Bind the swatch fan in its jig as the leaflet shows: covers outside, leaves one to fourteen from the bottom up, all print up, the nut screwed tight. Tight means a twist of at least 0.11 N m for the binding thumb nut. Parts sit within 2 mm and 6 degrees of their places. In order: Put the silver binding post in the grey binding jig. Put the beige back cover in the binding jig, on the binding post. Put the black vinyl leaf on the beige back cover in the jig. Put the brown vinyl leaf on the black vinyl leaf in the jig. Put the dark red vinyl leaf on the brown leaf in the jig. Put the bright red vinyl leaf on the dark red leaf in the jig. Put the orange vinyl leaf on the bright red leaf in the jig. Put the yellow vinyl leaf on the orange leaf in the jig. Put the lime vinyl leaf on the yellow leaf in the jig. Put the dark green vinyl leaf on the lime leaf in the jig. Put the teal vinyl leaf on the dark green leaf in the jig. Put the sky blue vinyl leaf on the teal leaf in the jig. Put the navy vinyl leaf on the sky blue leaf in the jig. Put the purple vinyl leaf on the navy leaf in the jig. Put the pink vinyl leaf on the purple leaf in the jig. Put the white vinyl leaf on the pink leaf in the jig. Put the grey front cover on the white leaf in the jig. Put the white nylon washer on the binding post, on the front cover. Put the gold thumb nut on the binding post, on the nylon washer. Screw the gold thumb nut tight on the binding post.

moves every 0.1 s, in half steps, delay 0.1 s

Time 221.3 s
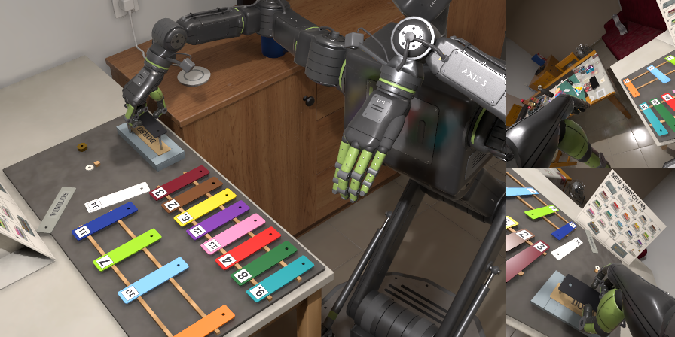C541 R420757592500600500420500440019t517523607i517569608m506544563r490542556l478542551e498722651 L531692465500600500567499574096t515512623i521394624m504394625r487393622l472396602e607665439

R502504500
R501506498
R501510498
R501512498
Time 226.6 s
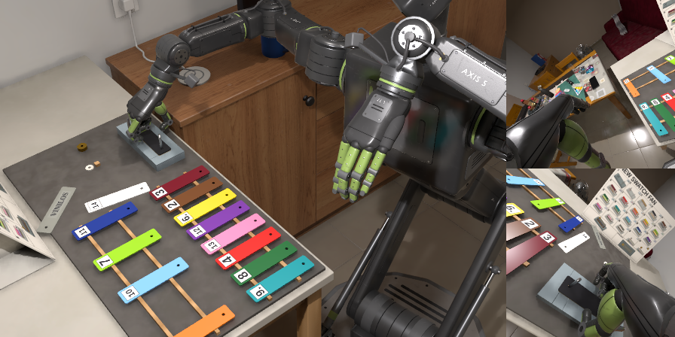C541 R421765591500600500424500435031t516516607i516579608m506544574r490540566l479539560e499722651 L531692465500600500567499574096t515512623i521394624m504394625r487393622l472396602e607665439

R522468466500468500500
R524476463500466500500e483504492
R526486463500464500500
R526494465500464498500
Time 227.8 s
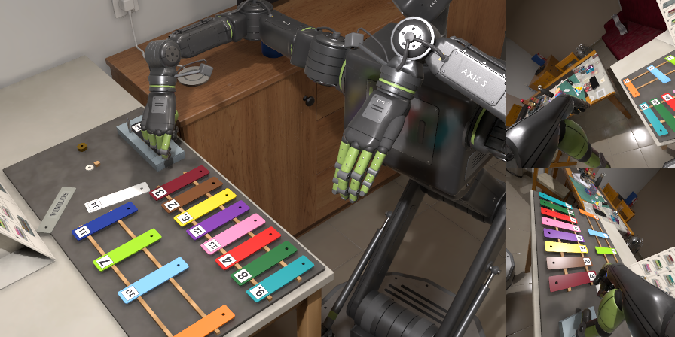C541 R437760568500600500494500400031t516516607i516579608m506544574r490540566l479539560e487720645 L531692465500600500567499574096t515512623i521394624m504394625r487393622l472396602e607665439

R526502463500466500500
R526506463500464498500
R526508465500464498500
R526510465500464500500
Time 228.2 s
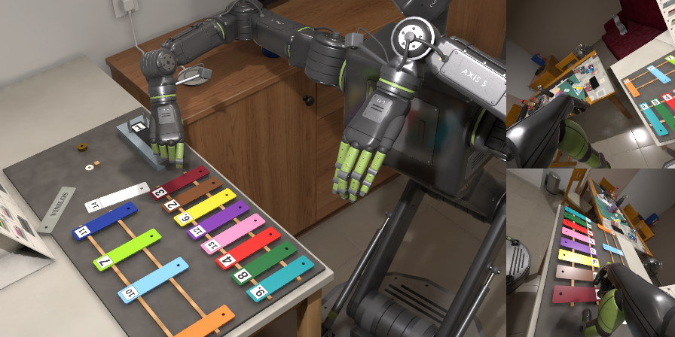C541 R441762561500600500517500402031t516516607i516579608m506544574r490540566l479539560e482718642 L531692465500600500567499574096t515512623i521394624m504394625r487393622l472396602e607665439

R526512465500464500500
R526514465500466500500
R524514465500466500500
R525512467500468500500
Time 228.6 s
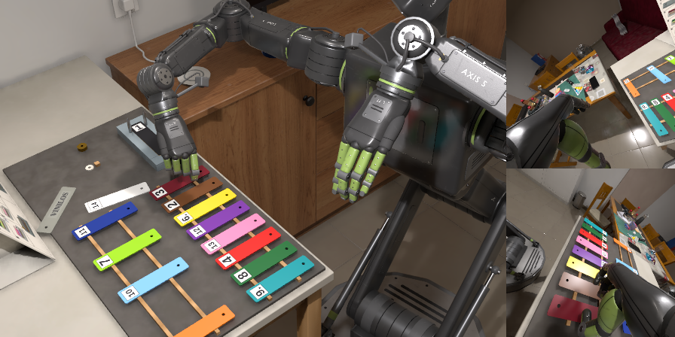C541 R447765552499600500546500411031t516516607i516579608m506544574r490540566l479539560e473713635 L531692465500600500567499574096t515512623i521394624m504394625r487393622l472396602e607665439

R520508472500472500500
R515506480500480498500
R510502489500490498500
R505500497500496500500
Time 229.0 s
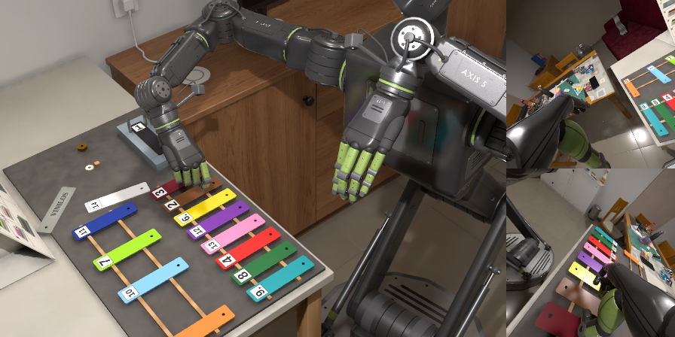C541 R450767548500600500559500419031t516516607i516579608m506544574r490540566l479539560e468711630 L531692465501600500567499574096t515512623i521394624m504394625r487393622l472396602e607665439

hold
hold
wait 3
R502504500t500501500i500498500
R501514498t500504500i500496499m500500498r500501498l500500498
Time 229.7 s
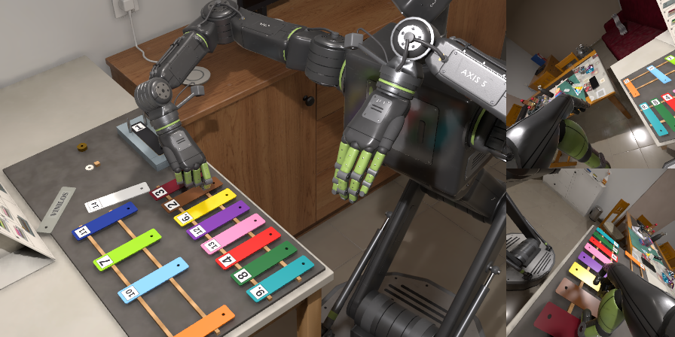C541 R450767548500600500559500419031t516516607i516579608m506544574r490540566l479539560e468711630 L531692465501600500567499574096t515512623i521394624m504394625r487393622l472396602e607665439

R501522498t500501500i500499500m500499500r500501500l500501500
R501528498t501505499i501496499m500500499r500500499l500500499
R502526500t500499499i500501500m500500501r500500502l500500501
R502520500r500500501
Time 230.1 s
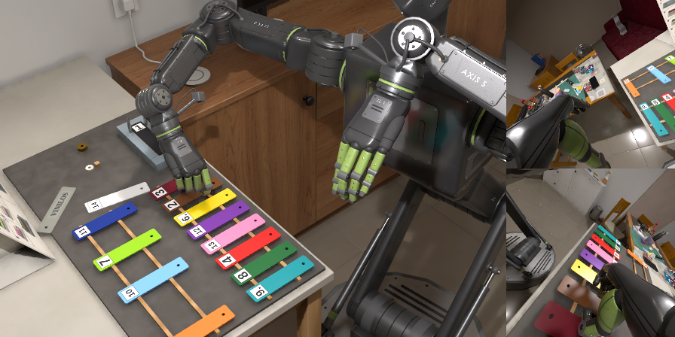C541 R450772547500600500559500419026t516518607i516576607m506543574r490541565l479539559e467711629 L531692465501600500567499574096t515512623i521394624m504394625r487393622l472396602e607665439

R504514499r500500501
R504508499t500499500
R502502500
hold
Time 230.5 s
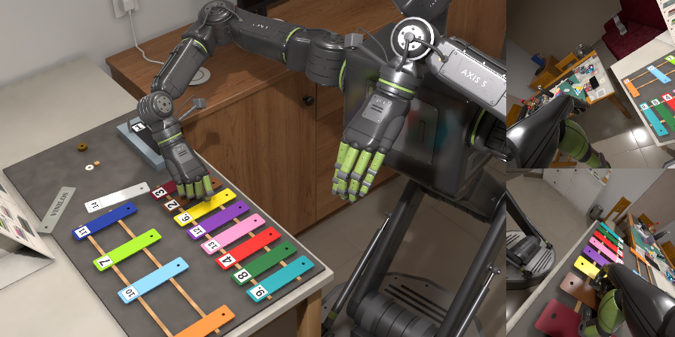C541 R450776547500600500559500419028t516517606i516577607m506544574r490540566l479539560e467711628 L531692465500600500567499574096t515512623i521394624m504394625r487393622l472396602e607665439

hold
Rt500505500i500495501
hold
hold
Rt501502500i501495500
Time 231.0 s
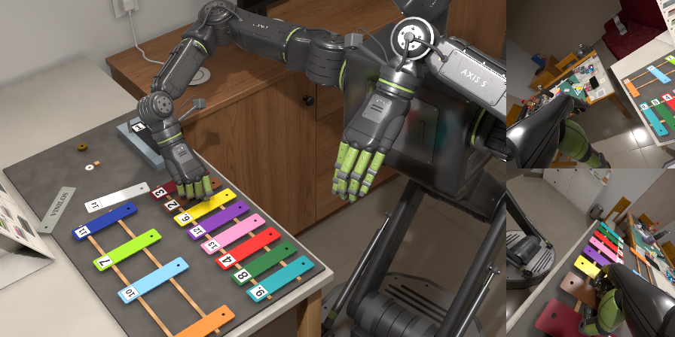C541 R450776547500600500559500419021t516522606i517572608m506544574r490540566l479539560e467711628 L531692465501600500567499574096t515512623i521394624m504394625r487393622l472396602e607665439

Ri501495500
Rt501501500i501495500
Rt500498500i500498499
Rt500501499i500497498m500500499r500500499l500500499
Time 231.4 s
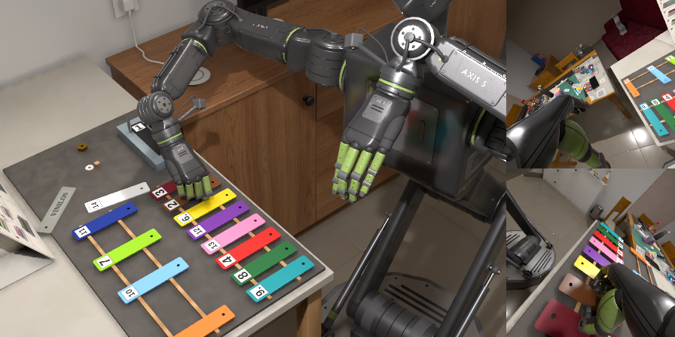C541 R450776547500600500559500419019t517521607i517568608m506544574r490540566l479539560e467711628 L531692465500600500567499574096t515512623i521394624m504394625r487393622l472396602e607665439

Rt500504499i501495498m500500497r500500497l501500497
Rt500506498i501495498
Ri501494498m500500497r500500497
Rt500505498m500500497r500500497l501500497
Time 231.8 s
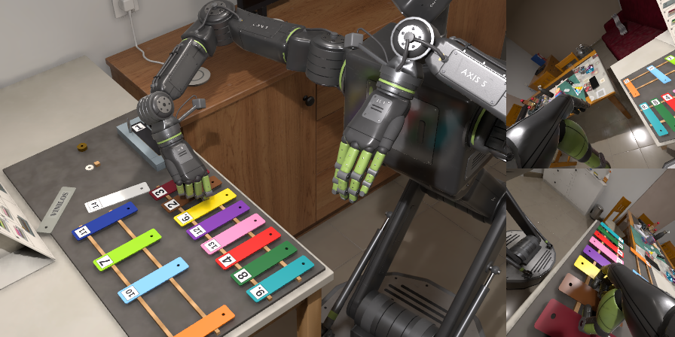C541 R450776547500600500559500419019t517522607i517569608m506544571r490540563l479539557e467711628 L531692465501600500567499574096t515512623i521394624m504394625r487393622l472396602e607665439

Rm500500497
Rm500500497r500500497
Rm500500497r500500497l500500498
hold
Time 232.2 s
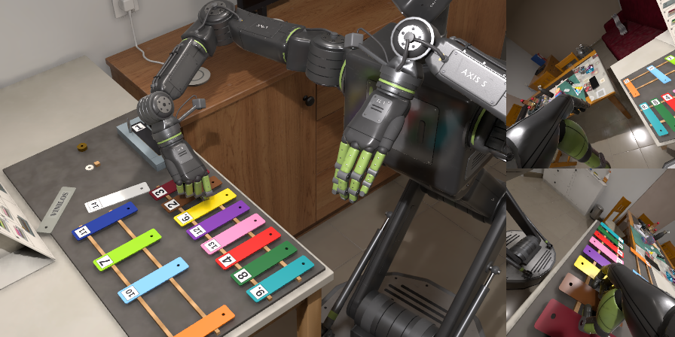C541 R450776547500600500559500419019t517523607i517569608m506544567r490540560l479539554e467711628 L531692465500600500567499574096t515512623i521394624m504394625r487393622l472396602e607665439

Rm500500497r500501497l500501498
hold
hold
R502494500m500501498r499501499l500501499
R502484500
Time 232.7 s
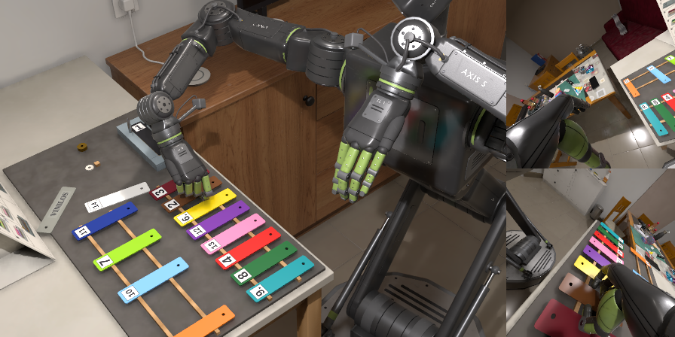C541 R450776547500600500559500419019t517523607i517569608m506544564r490541557l479540552e467711628 L531692465501600500567499574096t515512623i521394624m504394625r487393622l472396602e607665439

R500468502498502500500
R498456507498506500500t499504498r500502499l500501499
R491450515500516500500
R485452522500524500500
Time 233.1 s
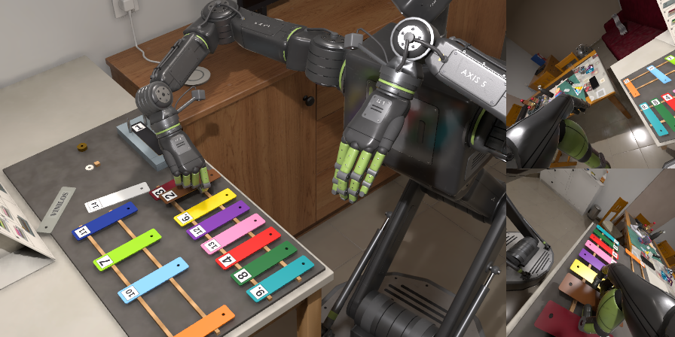C541 R449769548500600499556500417019t517523607i517569608m506545563r490542556l478542551e468712630 L531692465501600500567499574096t515512623i521394624m504394625r487393622l472396602e607665439

R481458532500532500500e533518531
R478462536500536502500e535524532
R476464537500538502500
R476464537500538500500
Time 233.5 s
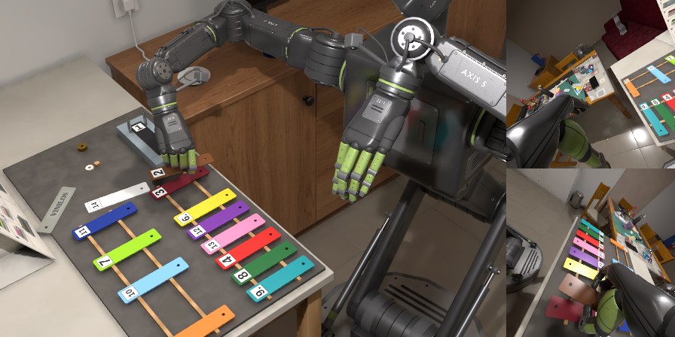C541 R444759557499600499531500405019t517523607i517569608m506545563r490543556l478542551e477716638 L531692465501600500567499574096t515512623i521394624m504394625r487393622l472396602e607665439

R476468537502538500500
R476472535502538500500
R476480537500538500500
R476488537500538502500e529520517
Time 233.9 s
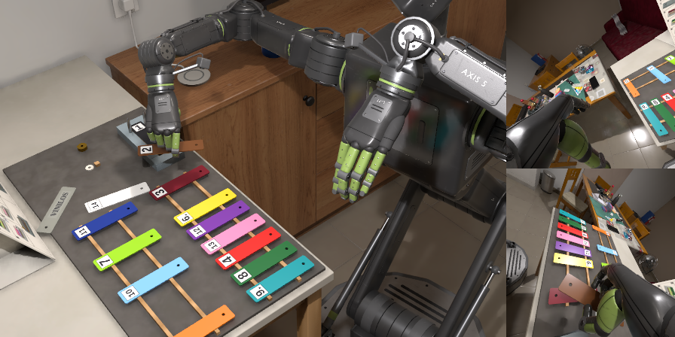C541 R438754565500600500502500400019t517523607i517569608m506545563r490543556l478542551e483719643 L531692465500600500567499574096t515512623i521394624m504394625r487393622l472396602e607665439

R476494537500538502500
R476498537500536500500
R476498537502538500500
R476498537502538501500
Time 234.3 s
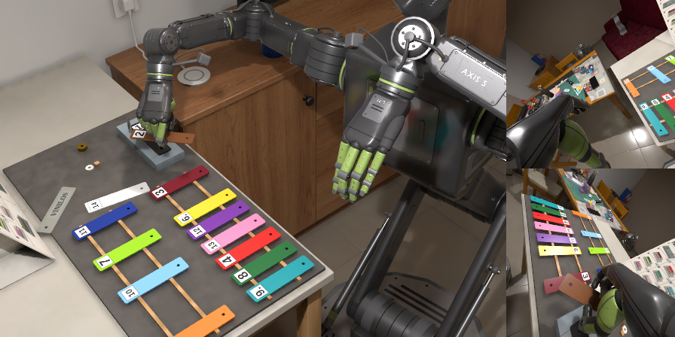C541 R433753573500600500474500403019t517523607i517569608m506545563r490543556l478542551e489722646 L531692465500600500567499574096t515512623i521394624m504394625r487393622l472396602e607665439

R476498537500538502500
R476498537500538502500
R474498537500538502500
R474498537500538502500e516508506
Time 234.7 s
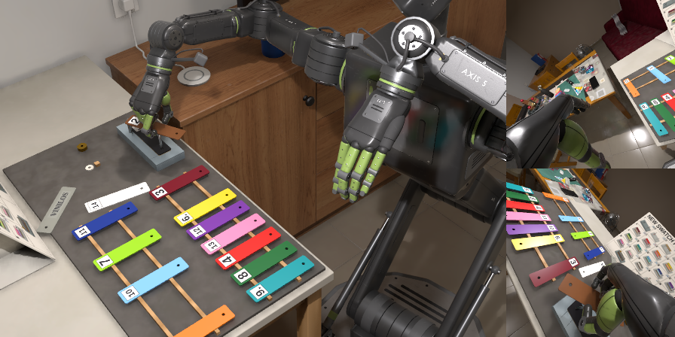C541 R427753582500600500447500415019t517523607i517569608m506545563r490543556l478542551e494722649 L531692465500600500567499574096t515512623i521394624m504394625r487393622l472396602e607665439

R476500537500538500500
R478500534500536500500
R479502532500534502500
R482506527502528501500
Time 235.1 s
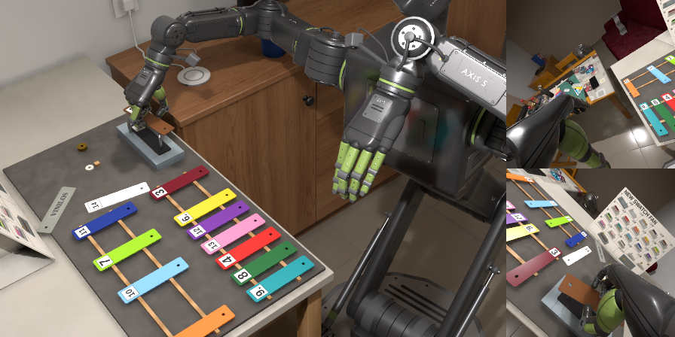C541 R422754590500600500426500433019t517523607i517569608m506545563r490543556l478542551e497723650 L531692465500600500567499574096t515512623i521394624m504394625r487393622l472396602e607665439

R488508517502518500500
R494506508500510500500
R499504502500504502500
R502500500
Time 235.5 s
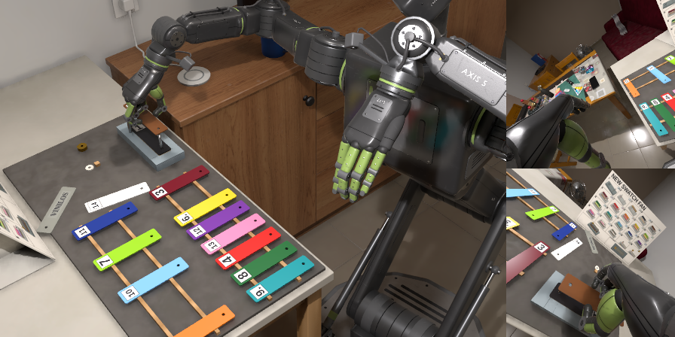C541 R420756593500600500420500440019t517523607i517569608m506545563r490543556l478542551e498723651 L531692465500600500567499574096t515512623i521394624m504394625r487393622l472396602e607665439

hold
hold
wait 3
R501502498502504500500
R501508498502508500500
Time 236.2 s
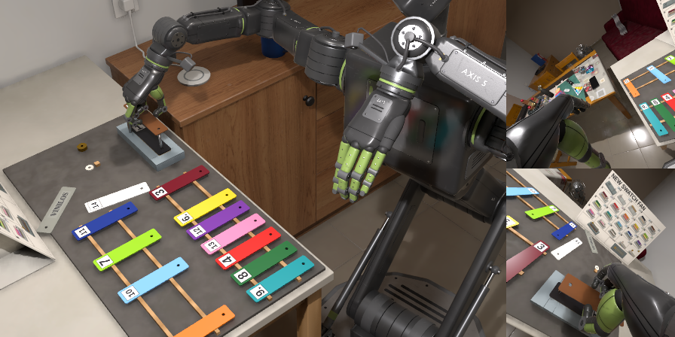C541 R420756593500600501419500441019t517523607i517569608m506545563r490543556l478542551e498723651 L531692465500600500567499574096t515512623i521394624m504394625r487393622l472396602e607665439

R501510498
R500510500
R500510500
R502512500e502508500
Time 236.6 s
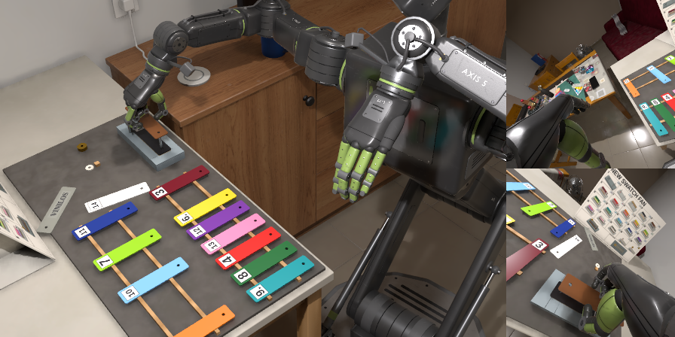C541 R420759593500600501418501443019t517523607i517569608m506545563r490543556l478542551e498722651 L531692465500600500567499574096t515512623i521394624m504394625r487393622l472396602e607665439

R503512497
R501510498
hold
R500502500
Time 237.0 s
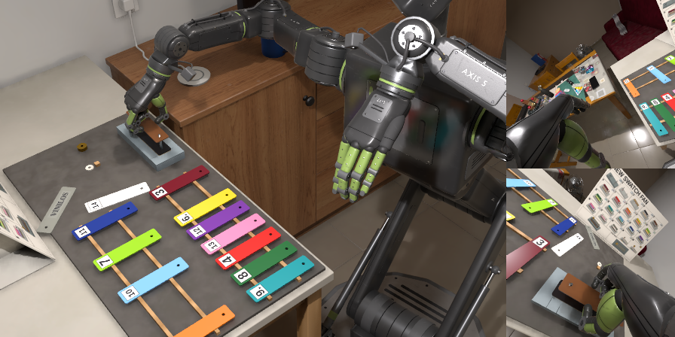C541 R420762592500600501418501443019t517523607i517569608m506545563r490543556l478542551e499723651 L531692465500600500567499574096t515512623i521394624m504394625r487393622l472396602e607665439

R500504500
R502508500
hold
hold
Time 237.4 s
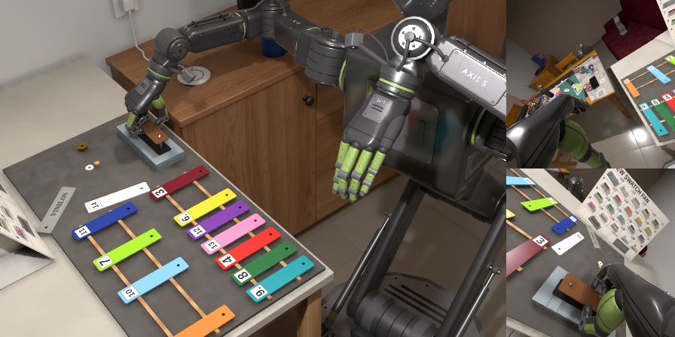C541 R420763593500600501418501443019t517523607i517569608m506545563r490543556l478542551e499723651 L531692465500600500567499574096t515512623i521394624m504394625r487393622l472396602e607665439

hold
R501508498
R501520498
R501528498
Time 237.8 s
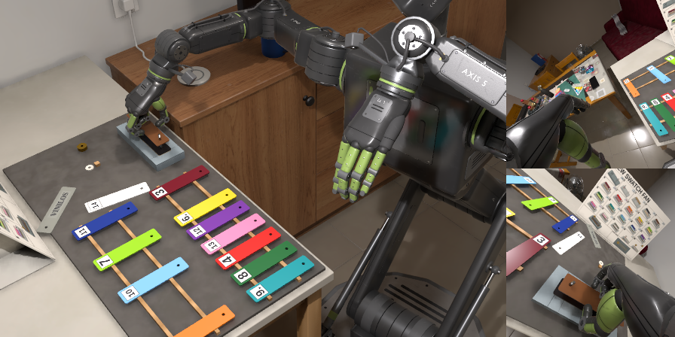C541 R420765592500600501418501443019t517523607i517569608m506545563r490543556l478542551e499723651 L531692465500600500567499574096t515512623i521394624m504394625r487393622l472396602e607665439

R502530500
R502522500
R501510498
R501502498
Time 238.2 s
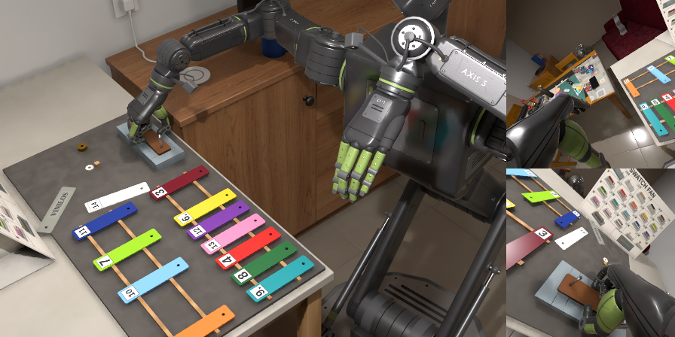C541 R420771593500600501418501443019t517523607i517569608m506545563r490543556l478542551e500723651 L531692465500600500567499574096t515512623i521394624m504394625r487393622l472396602e607665439

hold
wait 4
Rt500502498i501497499
Rt501500500i500499500
Rt500498500i500502500
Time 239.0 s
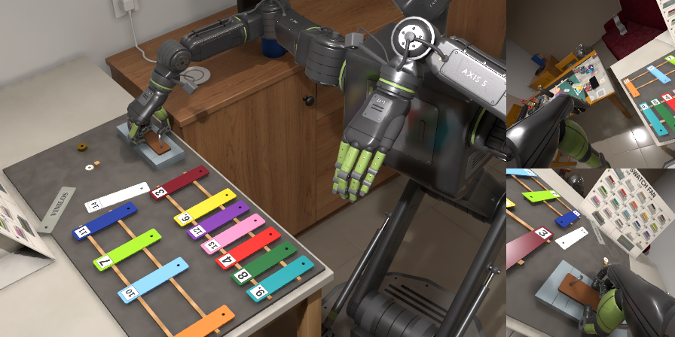C541 R420771593500600501418501443019t517523607i517569608m506545563r490543556l478542551e500723651 L531692465500600500567499574096t515512623i521394624m504394625r487393622l472396602e607665439

Rt499495501i499504500
Rt499492501i499510499m500499503r500499502l500499501
Rt499495500i499508499m500499507r500497503l501498505
Rm500498507r500498506l500499504
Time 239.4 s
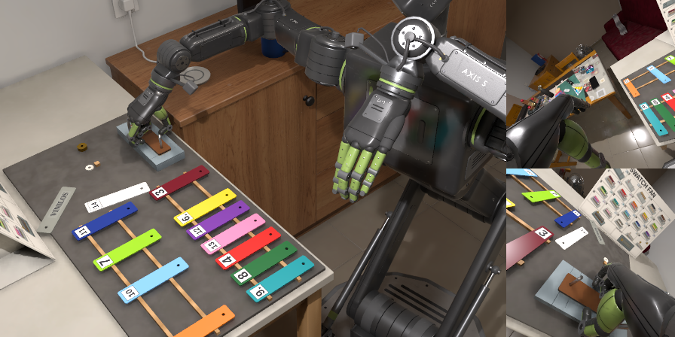C541 R420771592500600501418501443030t516516608i516577607m506544566r490542557l478541552e500723651 L531692465500600500567499574096t515512623i521394624m504394625r487393622l472396602e607665439

Rm500499507r500499504l501498504
Rm500500505l500499504
R502498500r500500502l501499504
Rm500501502r500500502
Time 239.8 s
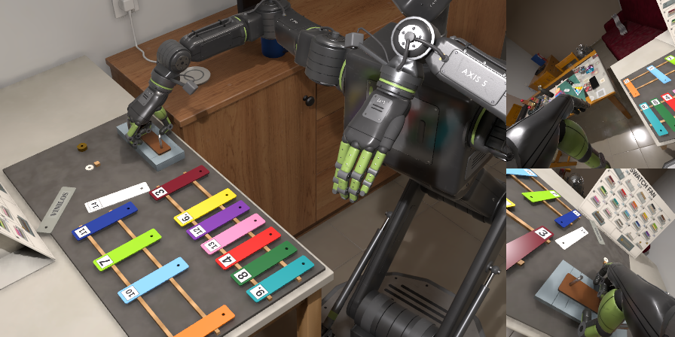C541 R420771593500600501418501443030t516516607i516579607m506543573r490541562l479539557e500723651 L531692465500600500567499574096t515512623i521394624m504394625r487393622l472396602e607665439

Rr500500502
R502498500r500500502l500500501
Rr500500502
Rr500500502
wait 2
R502492500e500506498
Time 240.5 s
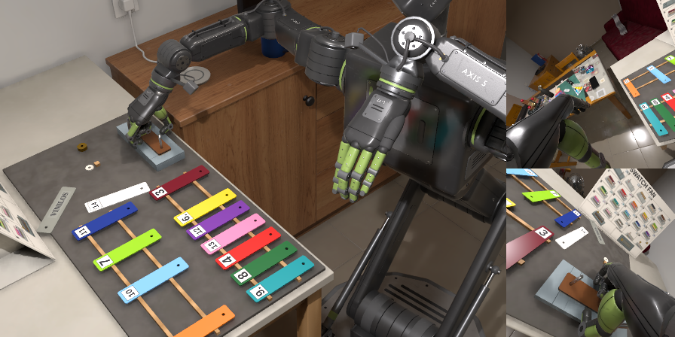C541 R420771593500600501418501443030t516516607i516579607m506544574r490541566l479539559e500723651 L531692465500600500567499574096t515512623i521394624m504394625r487393622l472396602e607665439

R501484498e502508500
R505474495498494500500
R508466490498486499500
R512464483500478498500
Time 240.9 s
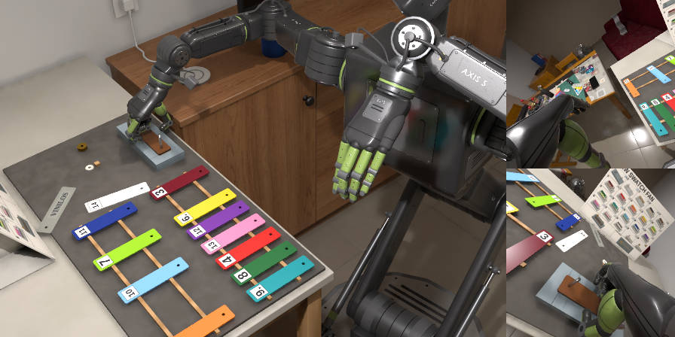C541 R421766592500600500421500439030t516516607i516579607m506544574r490541566l479539559e500724651 L531692465500600500567499574096t515512623i521394624m504394625r487393622l472396602e607665439

R515466476500470500500
R518468473500466500500
R518470473500464500500
R517470471500464500500e479500491
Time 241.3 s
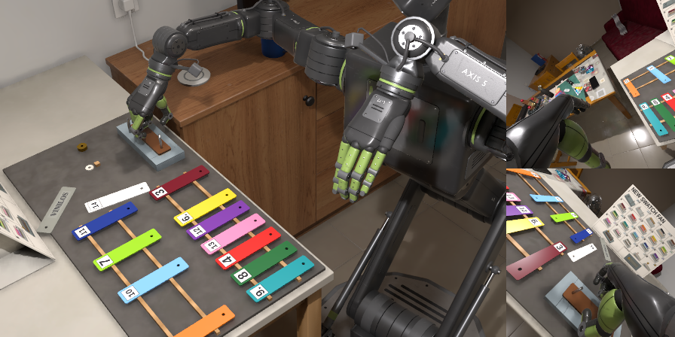C541 R424759587500600500438500421030t516516607i516579607m506544574r490541566l479539559e497723650 L531692465500600500567499574096t515512623i521394624m504394625r487393622l472396602e607665439

R519470470500464498500e477500489
R520474472500464498500e476500487
R518480473500464498500
R517488471500464500500
